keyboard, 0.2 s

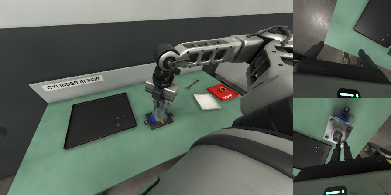R 54 324 275, 0 100 0, 85 0 -52, 12. L -409 227 77, 0 100 0, 84 0 54, 110. Base. Head -33 45. Camera 479, 0 71 71, 100 0 0

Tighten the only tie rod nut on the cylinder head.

R> a1 w2 e24 x12
